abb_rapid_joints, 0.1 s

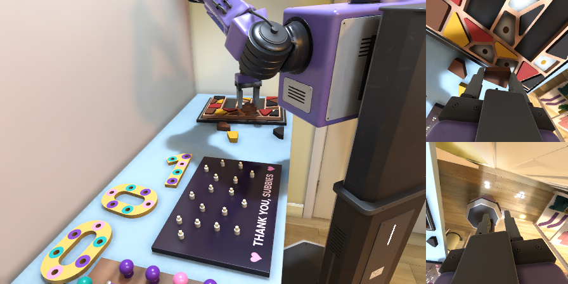R joints 163 0 -21 134 20 -35 -9, 353 -350 143, 0 0 -100, -21 -98 0, 33. L joints 128 15 38 111 -45 -53 70, 437 90 80, 0 1 -100, -16 -99 -1, 56. Torso joints 742. Base. Camera -458 569 473, 82 -29 -49, -37 -93 -6
T_ROB_R: MoveAbsJ [163.0,0.1,-20.6,134.3,20.2,-34.6,-8.6], vmax, fine, tool0;
T_ROB_R: g_MoveTo 32.8;
T_ROB_L: MoveAbsJ [127.8,14.8,37.7,110.7,-44.9,-53.4,70.4], vmax, fine, tool0;
T_ROB_L: g_MoveTo 55.5;
Set_torso [741.7];
Set_base [0.0,0.0,0.0];

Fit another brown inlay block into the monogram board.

T_ROB_R: MoveAbsJ [163.1,0.1,-20.6,134.4,20.2,-34.7,-8.6], vmax, fine, tool0;
T_ROB_L: MoveAbsJ [123.6,12.2,40.2,107.4,-47.1,-53.3,64.7], vmax, fine, tool0;
T_ROB_L: g_MoveTo 45.9;
